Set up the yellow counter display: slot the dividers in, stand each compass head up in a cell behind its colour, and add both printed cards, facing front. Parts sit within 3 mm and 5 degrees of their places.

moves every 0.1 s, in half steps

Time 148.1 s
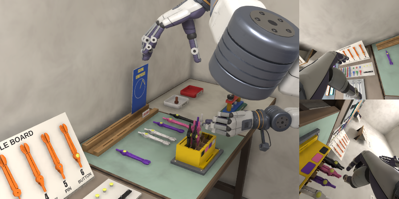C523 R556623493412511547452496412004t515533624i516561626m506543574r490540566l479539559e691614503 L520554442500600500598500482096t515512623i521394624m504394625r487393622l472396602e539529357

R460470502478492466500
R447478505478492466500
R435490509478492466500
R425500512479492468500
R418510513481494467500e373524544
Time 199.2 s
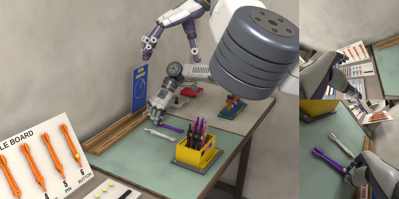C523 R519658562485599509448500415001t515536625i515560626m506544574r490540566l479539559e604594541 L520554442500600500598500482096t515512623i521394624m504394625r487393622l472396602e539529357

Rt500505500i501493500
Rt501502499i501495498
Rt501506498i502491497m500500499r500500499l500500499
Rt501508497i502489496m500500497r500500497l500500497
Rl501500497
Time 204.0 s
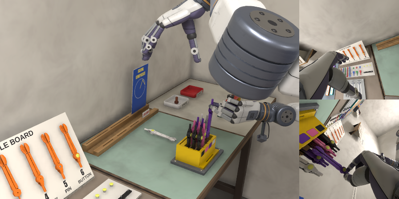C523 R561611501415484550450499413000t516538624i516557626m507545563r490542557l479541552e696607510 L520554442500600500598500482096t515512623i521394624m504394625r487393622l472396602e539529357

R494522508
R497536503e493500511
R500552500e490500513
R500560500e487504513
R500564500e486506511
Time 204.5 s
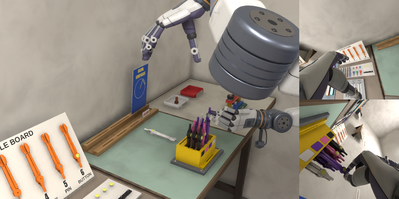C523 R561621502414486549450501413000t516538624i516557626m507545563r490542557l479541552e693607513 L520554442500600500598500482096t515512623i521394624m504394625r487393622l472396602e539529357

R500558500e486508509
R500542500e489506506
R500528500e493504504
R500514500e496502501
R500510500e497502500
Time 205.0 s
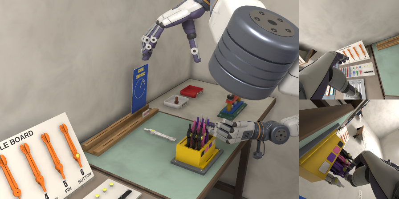C523 R561631502414486550450501413000t516538624i516557626m507545563r490542557l479541552e691609514 L520554442500600500598500482096t515512623i521394624m504394625r487393622l472396602e539529357

hold
R500502500
hold
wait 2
Rt501504499i501495499
Rt501500500i500499500
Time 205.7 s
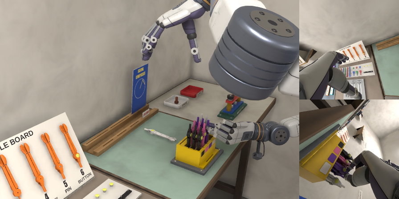C523 R561631502414486549450501413000t515537624i516558626m507545563r490542557l479541552e691609514 L520554442500600500598500482096t515512623i521394624m504394625r487393622l472396602e539529357

Rt500498500i500502500
Rt500496500i499503500
hold
Ri500502500
Ri500501499m500498503r500499504l500499503
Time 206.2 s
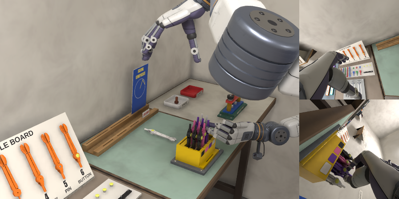C523 R561631502414486550450501413004t515533624i515561626m507545563r490542557l479541552e691609514 L520554442500600500598500482096t515512623i521394624m504394625r487393622l472396602e539529357

Rm500498505l500499504
R509498495m500499508l500499503
R525494487r500500502
R535484482498502494500i500499500m500500504r500500502l500500502
R527470483490502485500i500499500m500500502
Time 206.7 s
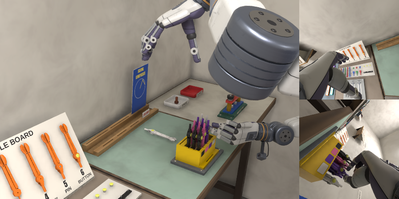C523 R564630500414487550450501414004t515533624i516561625m507543571r490541562l478540556e694607512 L520554442500600500598500482096t515512623i521394624m504394625r487393622l472396602e539529357

R511458491484500474500m500500502r500500502
R493450501479498468500r500500502l500500502
R477452513477498465500m499501502
R463458525477498465500r500500502e467544463
R451472538477498465500m500500501r500499501l501499501e435560483
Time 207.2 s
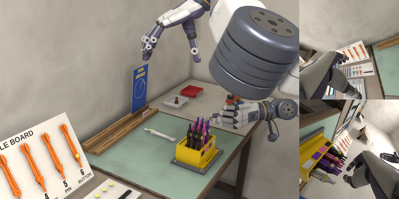C523 R562620501415517549450499413004t515533624i516561625m506544574r490541565l478540559e696609503 L520554442500600500598500482096t515512623i521394624m504394625r487393622l472396602e539529357

R440484546477496465500r500499501e408564513
R433500554477498462500e390554546
R426512561477498462500e378538569
R422526566477500462500e377520577
R419536569480500462500e378506579
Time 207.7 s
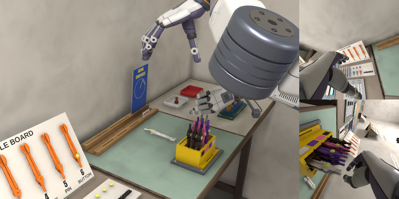C523 R546622514424551540451497413004t515533624i516560625m506543575r490540566l479539560e670620515 L520554442500600500598500482096t515512623i521394624m504394625r487393622l472396602e539529357

R419544569480500462500e380496572
R419550569480502462500e380488562
R421554567480502462500e381484550
R422558566480504460500e381478540
R425560563480504460500e379474529
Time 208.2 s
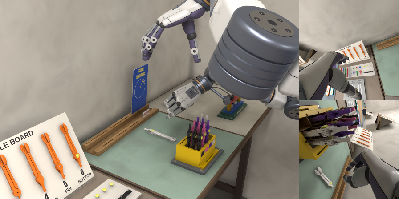C523 R527636531446579530449497414004t515533624i516560625m506543575r490540566l479539560e641617529 L520554442500600500598500482096t515512623i521394624m504394625r487393622l472396602e539529357

R428558561481504461500
R436556555480504462500
R441552548480504462500
R450544540481504464500
R460536533483504467500
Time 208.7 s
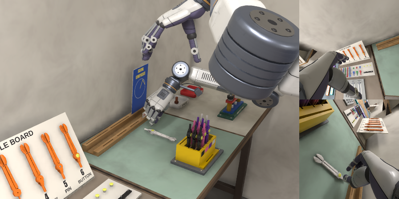C523 R513649543475596515446499416004t515533624i516560625m506543575r490540566l479539560e612608533 L520554442500600500598500482096t515512623i521394624m504394625r487393622l472396602e539529357

R475524523487502475500
R489512512
hold
hold
hold
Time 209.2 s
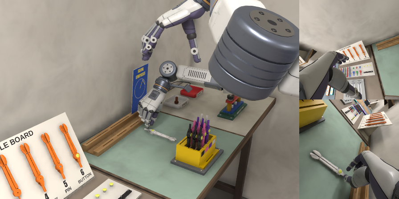C523 R510652546486599510445500416004t515533624i516560625m506543575r490540566l479539560e602602532 L520554442500600500598500482096t515512623i521394624m504394625r487393622l472396602e539529357

R500512503t500497500i500503500
R500524503
R501528502t500497500
R501524502
R501518502
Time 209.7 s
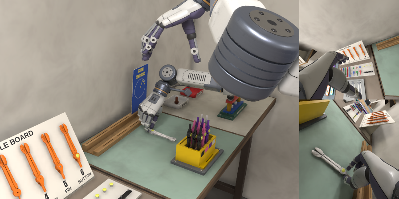C523 R511656546486599510445500416008t515530624i516563625m506543575r490540566l479539560e601602531 L520554442500600500598500482096t515512623i521394624m504394625r487393622l472396602e539529357

R500512500
hold
R500504500i499501500
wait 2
Rt500505500i500497500
hold
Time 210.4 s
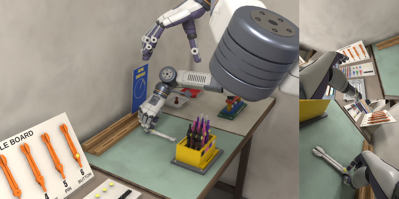C523 R511658546486598510445500416007t515530624i515562625m506543575r490540566l479539560e601602531 L520554442500600500598500482096t515512623i521394624m504394625r487393622l472396602e539529357

Ri500496500
Rt500504500i501495500
Rt500504500
Rt500504500i501494500
Rt500504500i501493500
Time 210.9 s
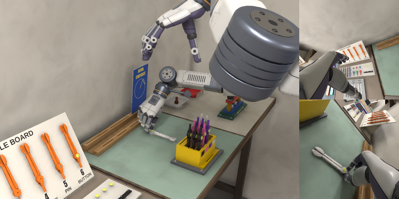C523 R510658546485598510445500416000t515537624i516560626m506543574r490540566l479539560e601602531 L520554442500600500598500482096t515512623i521394624m504394625r487393622l472396602e539529357

Rt500502499i500495498
Rt500506498i501492497m500500498r500500498l500501498
Rt501508497i502491496m500500497r500500497l500500497
Rt501509497m500500497l501500497
Rm500500497r500500497l501500497
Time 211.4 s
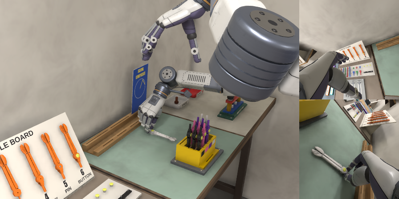C523 R510658546485598510445500416000t515538624i516558626m507543572r490540563l479539557e601602531 L520554442500600500598500482096t515512623i521394624m504394625r487393622l472396602e539529357

R501502502i501491497m500500497r500500497
R503498500m500500497l500500498
R508488501504502505500m500500497r500500497l500500498
R520474499508502516500
R536460497514502527500m500500497l500501498
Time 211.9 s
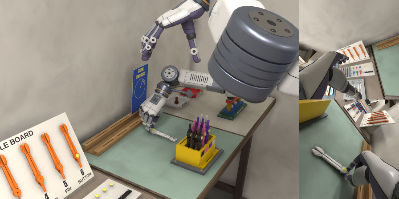C523 R512656546482598512444500417000t515538624i516558626m507544568r491540559l479539554e606605532 L519554442500600500598500482096t515512623i521394624m504394625r487393622l472396602e539529357

R551450492519500533500m500500497r499501498
R562442488522502536500
R569438483522502536500m500501498r500501499l500501499
R575438478522502536500e631528494
R579436474522502536500r500502499l500501499e630524482
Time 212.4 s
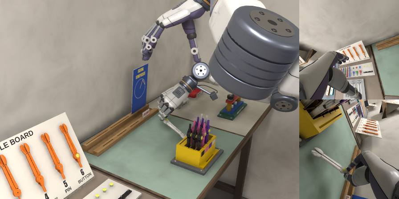C523 R526642543455584530444499417000t515538624i516558626m507545564r490541557l478541552e636614534 L520554442500600500598500482096t515512623i521394624m504394625r487393622l472396602e539529357

R584438467520504538500
R586436463523502538500
R586440456523502538500
R585442452523500535500e620504436
R581448447523500535500e616500427
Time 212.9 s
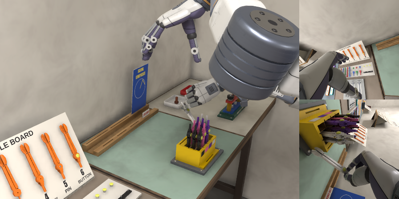C523 R546626534433560544443497418000t515538624i516558626m507545564r490543556l478541551e667617523 L520554442500600500598500482096t515512623i521394624m504394625r487393622l472396602e539529357

R578450444525498537500e614488425
R570458440525496537500
R563464441523496535500
R554472440523494535500
R544478441525494537500
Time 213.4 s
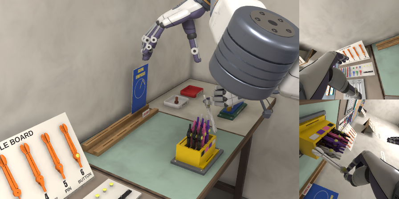C523 R562614520419527551446497416000t515538624i516558626m507545564r490543556l478541551e693609508 L520554442500600500598500482096t515512623i521394624m504394625r487393622l472396602e539529357

R533486445523496538500
R519492451523496538500
R508498460522496536500
R500502469521496535500
R498504478516498529500
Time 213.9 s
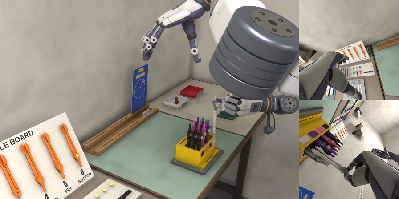C523 R566611508414492550450498414000t515538624i516558626m507545564r490543556l478541551e699596522 L520554442500600500598500482096t515512623i521394624m504394625r487393622l472396602e539529357

R498502488
hold
hold
hold
Rt500507498i502490497l501500501
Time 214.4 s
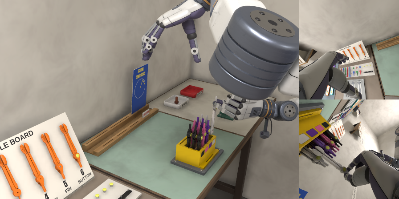C523 R566611507415484550450498413000t515538624i516558626m507545564r490543556l478541551e697597524 L520554442500600500598500482096t515512623i521394624m504394625r487393622l472396602e539529357

hold
hold
Ri501491497
hold
hold
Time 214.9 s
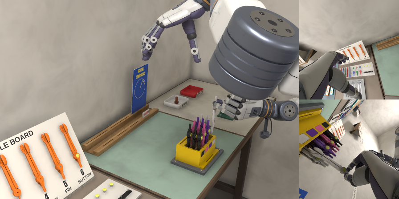C523 R566611507415484550450498413000t515538624i516557626m507545564r490543557l479542552e697597524 L520554442500600500598500482096t515512623i521394624m504394625r487393622l472396602e539529357

hold
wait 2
R494504505500500503500
R489512509498502504500e483506514
R491524508497502503500e481506515
R495536504e483506511
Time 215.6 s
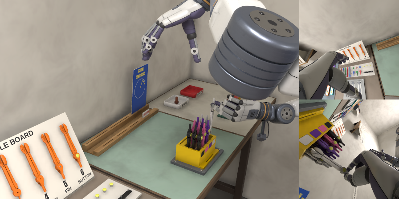C523 R565613508415483551449496414000t515538624i516557626m507545564r490543557l479542552e694597526 L520554442500600500598500482096t515512623i521394624m504394625r487393622l472396602e539529357

R501552502e484508508
R501562502
R500564500
R500556500
R500542500
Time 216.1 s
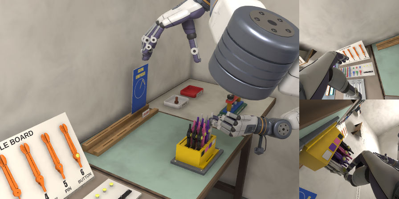C523 R565628508415483551449496414000t515538624i516557626m507545564r490543557l479542552e690600527 L520554442500600500598500482096t515512623i521394624m504394625r487393622l472396602e539529357

R500528500
R500516500
R500508500
R500504500
hold
hold
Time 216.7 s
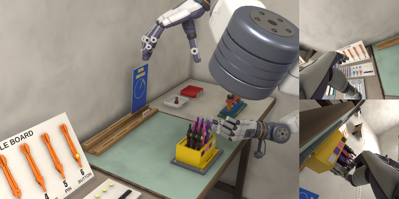C523 R565631508415483551449496414000t514538624i516557626m507545564r490543557l479542552e689602527 L520554442500600500598500482096t515512623i521394624m504394625r487393622l472396602e539529357

Rt501504499i501496499
Rt501500500i500499500
Rt500498500i500502500
Rt500497500i499503500
hold
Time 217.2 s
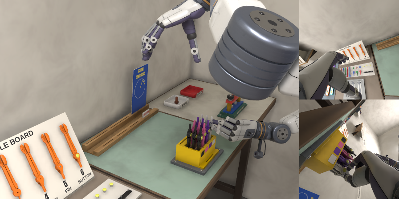C523 R565631508415483551449496414002t514535624i515560626m507545564r490543557l479542552e689602527 L520554442500600500598500482096t515512623i521394624m504394625r487393622l472396602e539529357

hold
Rt500499500m500500502r500499502l500499502
Rm500501504r500500504l500500503
R509498495t501499500i500500499m500499506r500499503l500500504
R525494487m499500504r500497504l500500503
